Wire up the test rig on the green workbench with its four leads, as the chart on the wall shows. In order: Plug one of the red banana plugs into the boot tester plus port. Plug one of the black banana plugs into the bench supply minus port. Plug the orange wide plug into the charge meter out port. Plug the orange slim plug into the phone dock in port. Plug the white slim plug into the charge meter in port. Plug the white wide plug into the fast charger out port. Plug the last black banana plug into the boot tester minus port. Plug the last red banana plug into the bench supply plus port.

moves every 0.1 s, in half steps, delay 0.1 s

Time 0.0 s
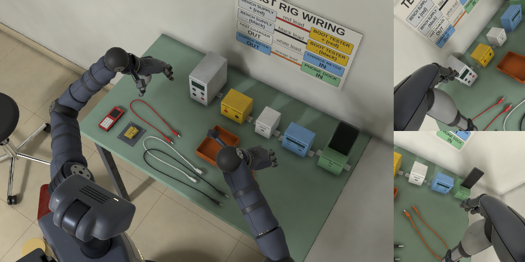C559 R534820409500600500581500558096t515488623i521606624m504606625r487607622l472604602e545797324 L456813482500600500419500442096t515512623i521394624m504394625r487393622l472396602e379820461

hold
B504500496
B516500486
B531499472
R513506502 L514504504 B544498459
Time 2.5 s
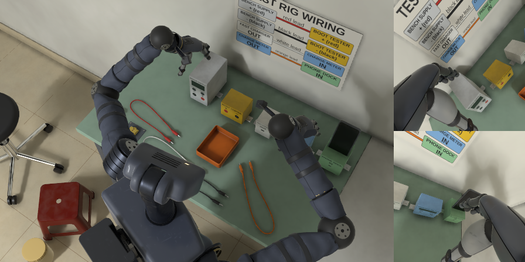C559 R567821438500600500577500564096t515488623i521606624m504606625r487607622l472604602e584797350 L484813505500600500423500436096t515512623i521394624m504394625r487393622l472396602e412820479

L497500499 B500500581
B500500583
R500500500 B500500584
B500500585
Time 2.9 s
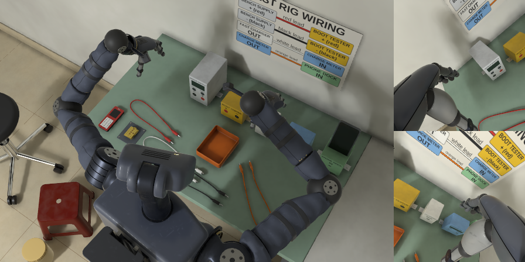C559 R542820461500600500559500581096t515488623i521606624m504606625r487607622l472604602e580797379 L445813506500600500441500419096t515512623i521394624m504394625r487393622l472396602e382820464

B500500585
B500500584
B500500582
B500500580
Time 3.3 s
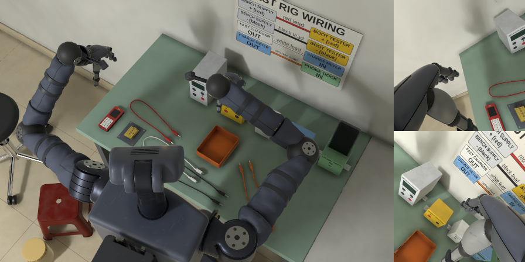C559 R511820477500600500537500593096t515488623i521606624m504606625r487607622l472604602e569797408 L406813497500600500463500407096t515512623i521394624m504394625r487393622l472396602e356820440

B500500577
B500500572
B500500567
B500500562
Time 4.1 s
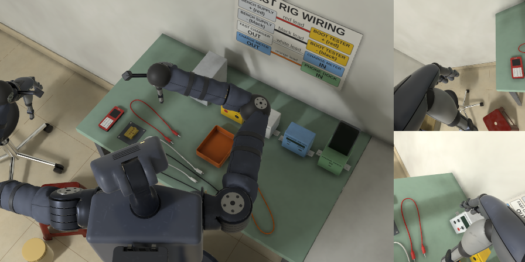C559 R458820487500600500499500600096t515488623i521606624m504606625r487607622l472604602e537797446 L354813465500600500501500400096t515512623i521394624m504394625r487393622l472396602e328820392

R504500500 L503500501 B500500528
B500500521
L503500501 B500500513
R503500501 L504500502 B500500506
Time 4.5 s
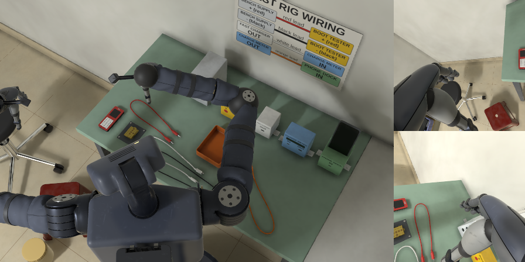C559 R448820486500600500491500600096t515488623i521606624m504606625r487607622l472604602e528797453 L346813456500600500509500400096t515512623i521394624m504394625r487393622l472396602e325820380

hold
L503498501
hold
hold
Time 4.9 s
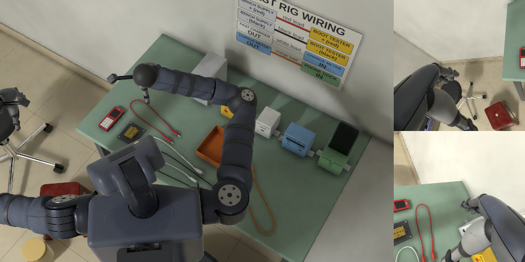C559 R448821486500600500490500600096t515488623i521606624m504606625r487607622l472604602e527797453 L345813456500600500509500400096t515512623i521394624m504394625r487393622l472396602e325820379

hold
Rm500499500
Ri498500500m500485500r500492501l500499501
Ri496500500m500453485r500462496l502480507
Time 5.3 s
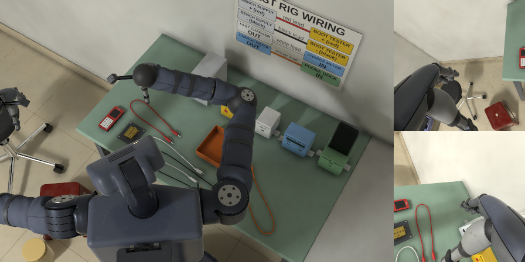C559 R447821486500600500491500600096t515488623i521606624m504605625r487607622l472604602e527797453 L345813456500600500509500400096t515512623i521394624m504394625r487393622l472396602e325820379

Ri495500500m501445465r502437471l505448498
Rm502458453r502446450l507438471
Ri498500500m502482464r502473451l505459452
Rr501495473l502486464
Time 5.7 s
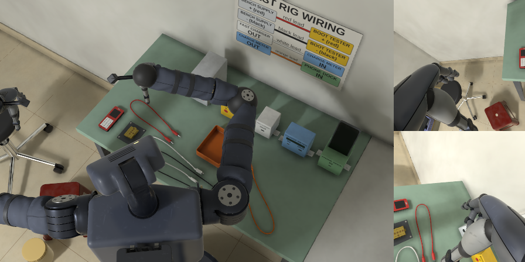C559 R448821486500600500491500600072t515488623i516604624m505546585r489541584l478543589e527797453 L345813456500600500509500400096t515512623i521394624m504394625r487393622l472396602e325820379

Rl500501485
Rr500501497l501500498
Rt500508501i500492501r500501498l501500496 L510504506498500497500e500498504
Rt500512501i500489501 L526512517496500493500e502490515
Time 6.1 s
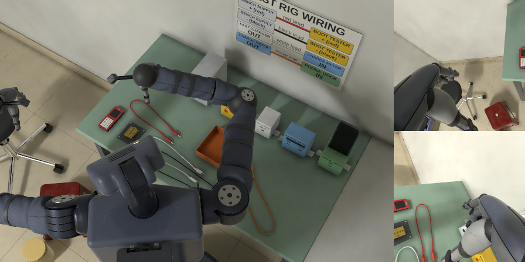C559 R448821486500600500491500600071t515488623i516605624m506543575r490540567l479539563e527797453 L346813456500600500509500400096t515512623i521394624m504394625r487393622l472396602e325820379

Rt500513501i500488501 L547522533491498489500e504488528
Rt500511497i499487491 L565530545487496482500e514500548
Rt500511491i500486486 L578536554487496477500e528518569
Rt501513483i501488484 L581538557486498476500e532518572
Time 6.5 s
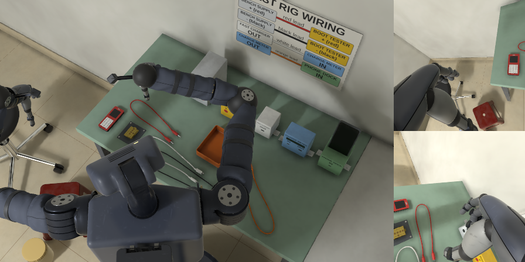C559 R448820486500600500491500600045t515504623i515586621m506543575r490540566l479539560e527796453 L357818463511599493511491401096t515512623i521394624m504394625r487393622l472396602e326819385

Ri501490490 L580540558484498477500e533514564
Rt500511491i501490496 L579538556485496478500e537516564
Rt500511497i501490499 L580538555487496477500
Rt501510499i501495500 L580540555486496476500
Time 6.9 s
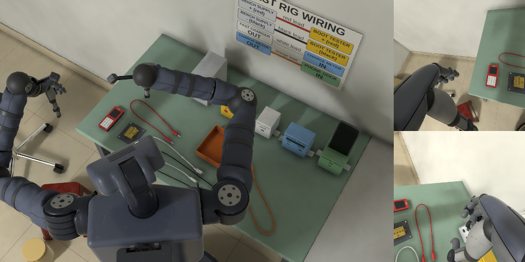C559 R447821486500600500491500600024t516518607i517572608m506543575r490540566l479539560e527797453 L375827475528594482510478403096t515512623i521394624m504394625r487393622l472396602e334822400

Rt501505500i500499500 L580540555486496476500
Rt500501498i501495498m500500498r500500499l500501499 L580540555485498478500
Rt499496500i500497500m500500499r500500501 L580540555485498478500
Rt500501500i500498500r500500501 L582540554487496477500
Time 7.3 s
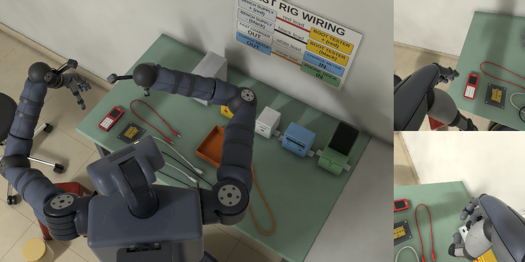C559 R448821486500600500491500600014t517525606i517566607m506543574r490540565l479539559e527797453 L393835487544585472507466406096t515512623i521394624m504394625r487393622l472396602e345828413

Rt500501500i500499500m500500501 L582540554487496477500
Rt501510497i501491496m500500499r500500498l500500499 L580540555486496476500
Rt501502500i500501500m500500501r500500499l500499500 L580540555484496477500
Rt501504499i501497499m500500499r500500499 L580542555485496478500
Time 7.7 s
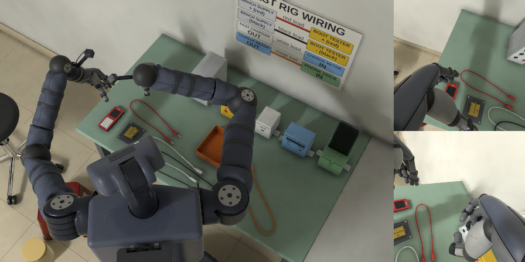C559 R448821486500600500491500600008t517529605i518561606m506543573r490540565l479540559e527797453 L411843499558573464502454411096t515512623i521394624m504394625r487393622l472396602e359831423

Rt500498501i499505502m500500501r500500501 L580540555487496477500
L579540553487496477500
L571534547489496481500
L553526536492496486500
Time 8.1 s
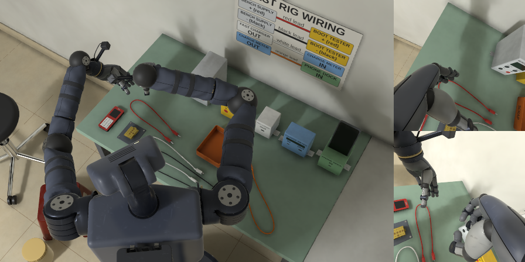C559 R448821486500600500491500600011t517529606i518565607m506543574r490540566l478539559e527797453 L428852510570558458496444417096t515512623i521394624m504394625r487393622l472396602e376831432

R500502500500504500500 L532516523495498491500
R502506499500512500500
R502510499500522500500e497478499 L501500502
R503514498500530500500e490460499
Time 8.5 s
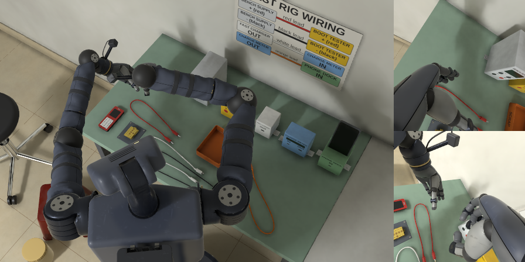C559 R448822486500600500497500600011t517528606i517566607m506543574r490540566l478539559e526797453 L435854514573552457493442419096t515512623i521394624m504394625r487393622l472396602e385828436

R504516500500536500500e489454497
R507520500501538502500e482454497
R507520500501538502500e479456496
R507518500500538500500e476458495
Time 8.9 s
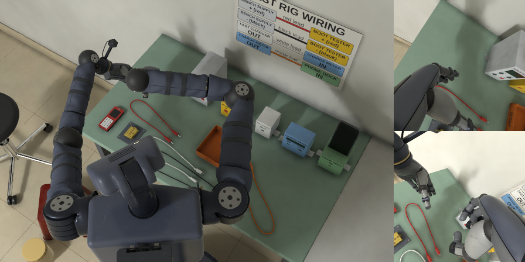C559 R449825486499600501523500597011t517528606i517566607m506543574r490540566l478539559e524788453 L434854514573552457493442419096t515512623i521394624m504394625r487393622l472396602e385828436

R504518500500538500500e471458494
R504518500502538499500e470458492
R507518500502538499500e467462491
R507518500500538500500e468474493
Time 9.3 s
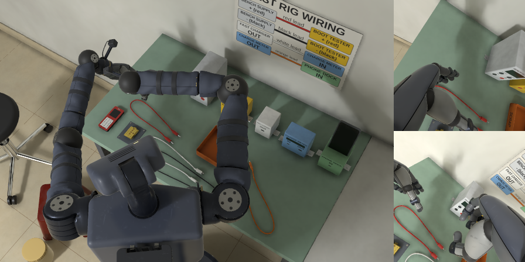C559 R450830487500600502550499587011t517528606i517566607m506543574r490540566l478539559e519779451 L434854514573552457493442419096t515512623i521394624m504394625r487393622l472396602e385828436

R507518500500538500500e466480494
R505518501500538500500e470490496
R505518501500538500500e468494497
R504520500500538500500e469492495
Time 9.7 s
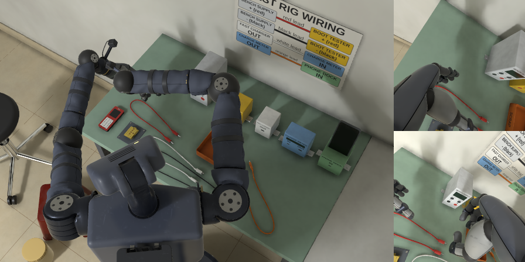C559 R452834487500600502572499569011t517528606i517566607m506543574r490540566l478539559e512775450 L434854514573553457493442419096t515512623i521394624m504394625r487393622l472396602e385828436

R506518499500538500500e470498496
R507518500500538500500e472498495
R507520500501538502500e475498496
R505518501503538501500e474506499
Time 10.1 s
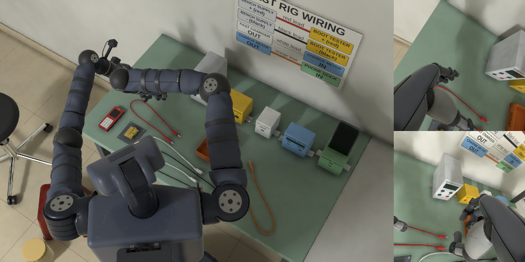C559 R453838487500600502589499546011t517528606i517566607m506543574r490540566l478539559e506774449 L434854514573552457493442419096t515512623i521394624m504394625r487393622l472396602e385828436

R504518500500538500500e475512501
R505520501500538500500e480526505
R505520501500536500500e490546510
R507520500500536500500e494556513
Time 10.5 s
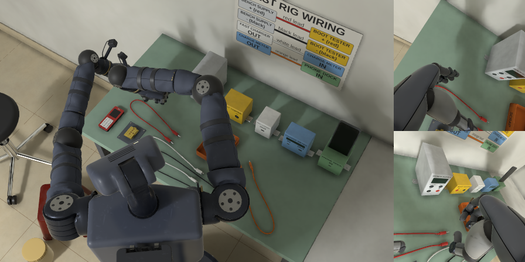C559 R454842487500600503598499519011t517528606i517566607m506543574r490540566l478539559e501776450 L434854514573552457493442419096t515512623i521394624m504394625r487393622l472396602e385828436

R507520500500538500500
R507520500502538499500
R506518499502538499500e483512498
R506518499500538500500e485508497
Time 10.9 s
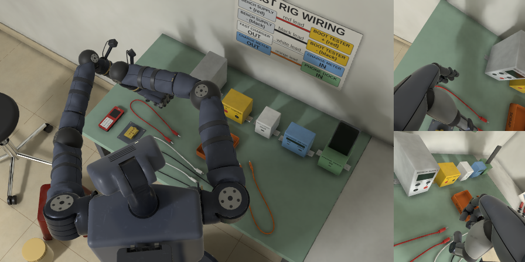C559 R456846487501600503600499491011t517528606i517566607m506543574r490540566l478539559e498786451 L434854514573553457493442419096t515512623i521394624m504394625r487393622l472396602e385828436

R505518501500538500500e482508497
R505520501500538500500e485512497
R505518501500538500500e489514497
R507518500500538500500e490514499
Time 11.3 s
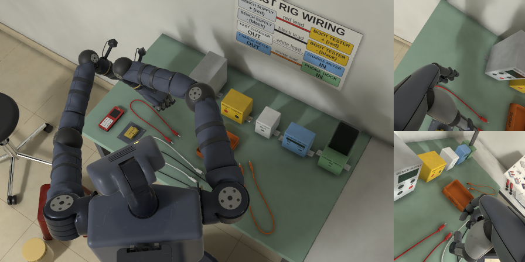C559 R457850488502600503593499463011t517528606i517566607m506543574r490540566l478539559e495788451 L434854514573553457493442419096t515512623i521394624m504394625r487393622l472396602e385828436

R507520500502538499500e490514499
R507520500502538499500e493516500
R505518501500538500500e496518498
R505518501500536500500e493518500
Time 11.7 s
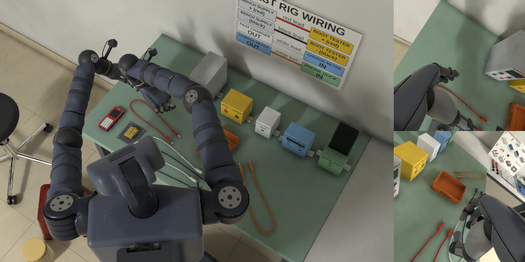C559 R458854488504600503579499438011t517528606i517566607m506543574r490540566l478539559e493791451 L434854514573552457493442419096t515512623i521394624m504394625r487393622l472396602e385828436

R505518501500536500500
R506520499502538499500
R506516499500530500500
R503506501500514500500
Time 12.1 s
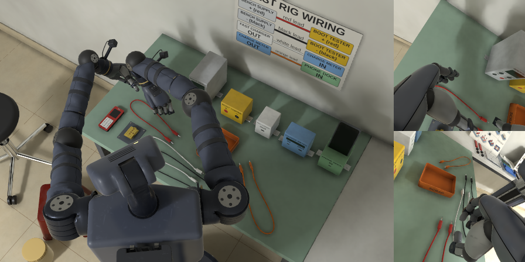C559 R460859488505600502559499419011t517528606i517566607m506543574r490540566l478539559e492795451 L434854514573552457493442419096t515512623i521394624m504394625r487393622l472396602e385828436

R500500500
hold
hold
hold
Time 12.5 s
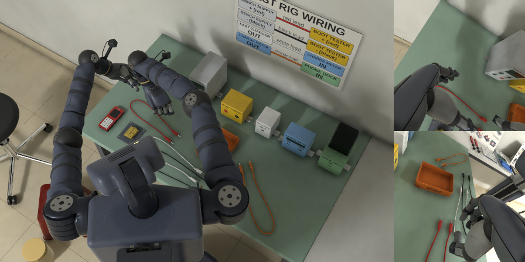C559 R460859488505600502557499418011t517528606i517566607m506543574r490540566l478539559e492797451 L434854514573552457493442419096t515512623i521394624m504394625r487393622l472396602e385828436

R503508501500516500500
R505516501500532500500
R507520500500538500500
R507518500502538499500e521528504 Le499500498
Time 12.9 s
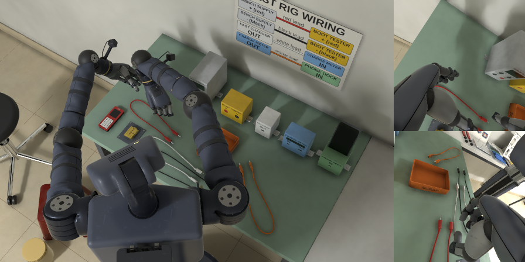C559 R460861488505600501544499410011t517528606i517566607m506543574r490540566l478539559e492799451 L434854514573552457493442419096t515512623i521394624m504394625r487393622l472396602e385828436

R507520500502538499500
R507520500500538500500
R505518501500538500500
R505518501500538500500
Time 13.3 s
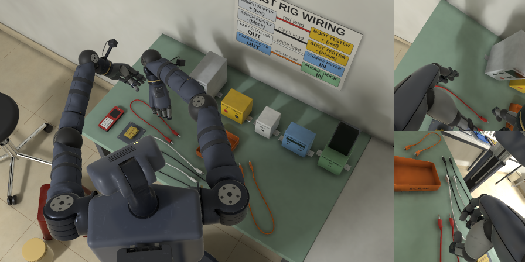C559 R462865488506600500517499401011t517528606i517566607m506543574r490540566l478539559e496804452 L434854514573552457493442419096t515512623i521394624m504394625r487393622l472396602e384828436

R507518500500538500500
R507520500500538500500
R507520500500538500500
R505518501500538500500
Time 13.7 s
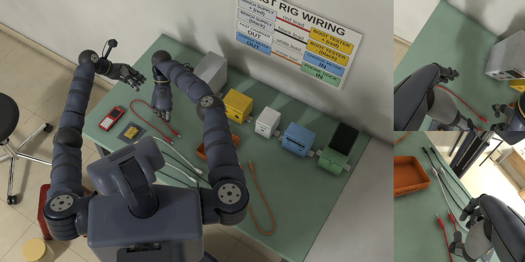C559 R463870488506600498488499401011t517528606i517566607m506543574r490540566l478539559e502806453 L434854514573552457493442419096t515512623i521394624m504394625r487393622l472396602e384828436

R505518501502538499500
R505518501502538499500
R507520500500538500500
R507520500500538500500
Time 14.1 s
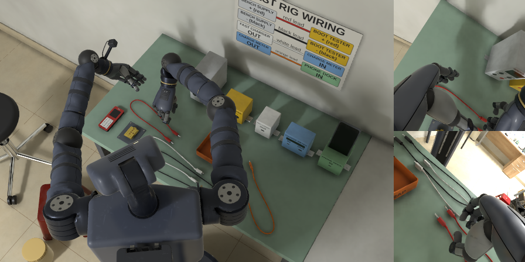C559 R464873489506600497461500408011t517528606i517566607m506543574r490540566l478539559e511808454 L434854514573552457493442419096t515512623i521394624m504394625r487393622l472396602e384828436

R507518500500538500500
R507516500501536502500
R505514501501528502500
R504510500500520500500
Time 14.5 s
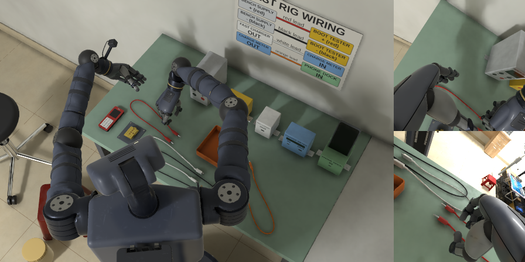C559 R466878489505600496437500422011t517528606i517566607m506543574r490540566l478539559e521810453 L434854514573552457493442419096t515512623i521394624m504394625r487393622l472396602e384828436

R502506499500512500500
R500502500
hold
hold
R498520485500498500500
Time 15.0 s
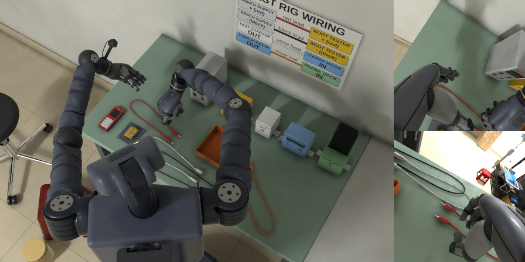C559 R466879489505600495432500427011t517528606i517566607m506543574r490540566l478539559e524811453 L434854514573552457493442419096t515512623i521394624m504394625r487393622l472396602e384828436

R497540471i500499500
R500552468500498500500
R500554477500498500500
R501548486
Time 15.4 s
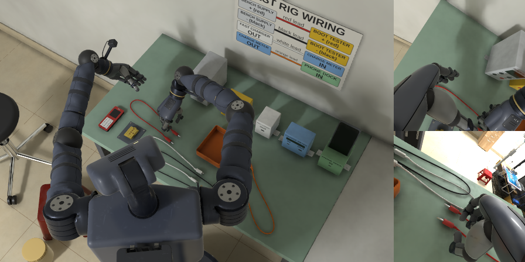C559 R466885484505600495433500426011t517528606i517565607m506543574r490540566l478539559e526814452 L434854514573552457493442419096t515512623i521394624m504394625r487393622l472396602e384828436

R499536494
R499520498
hold
hold
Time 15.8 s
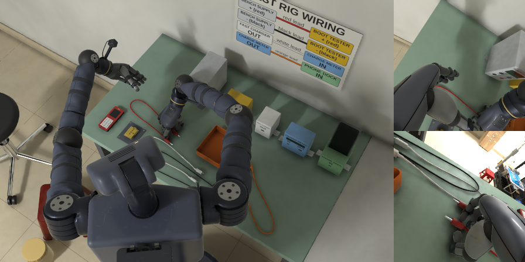C559 R466893482505600495433500426011t517528606i518565607m506543574r490540566l478539559e525818451 L434854514573552457493442419096t515512623i521394624m504394625r487393622l472396602e384828436

hold
Rt500500501i500501501
R500502500t500504501i500497501
Ri500496501
R498504497t500505500i500495500
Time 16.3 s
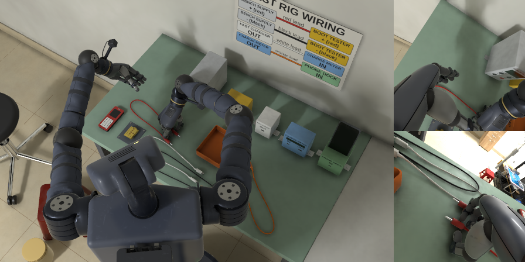C559 R466893482505600495433500426010t517529606i518565608m506543574r490540566l478539559e525818451 L434854514573552457493442419096t515512623i521394624m504394625r487393622l472396602e384828436

Ri500495500
Ri500495500
Rt500502500i500495500
Rt500501500i500498500
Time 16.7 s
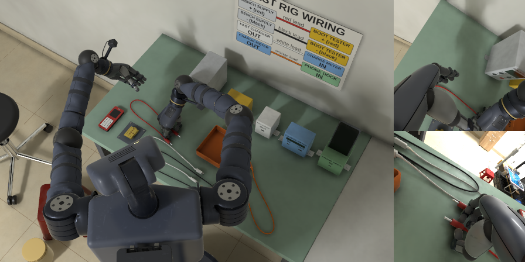C559 R465893482505600495433500426003t517533606i518559608m506543574r490540566l478539559e525818451 L434854514573552457493442419096t515512623i521394624m504394625r487393622l472396602e384828436

Rt500500499i500499499
Rt501502498i501497498m500500498r500500497l501501498
R501500502t501506497i501494497m500500497
R501486502t502512494i503488494m500500497r500500497l501500497
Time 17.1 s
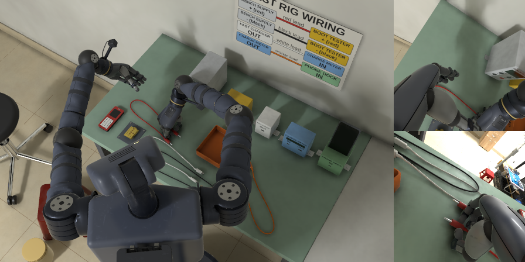C559 R465893482505600495433500426002t517534606i519558607m506543574r490540565l479539559e525818451 L434854514573552457493442419096t515512623i521394624m504394625r487393622l472396602e384828436

R502468499502498499500t502518489i503484489m500500497r500500497l500500498
R507450496503490498500i501484489m500500497r500500497l500500498
R513442495504480500500t504519489i498484490m500500497r500500497l501501498
R519452493506470499500i501482489m500500497r500500497l501501498
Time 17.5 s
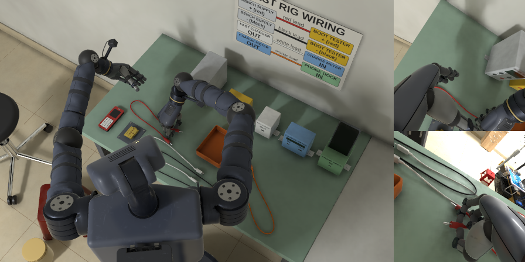C559 R466888482506600496435501424000t516536604i521556606m506543570r490540561l479539556e527815452 L434854514573552457493442419096t515512623i521394624m504394625r487393622l472396602e384828436

R524468493508464498500m500500497l500501498
R524478493510462497500m500500497r500501497l500500498
R526482492510462497500
R526482492510462497500i504482487m500501498l500501498
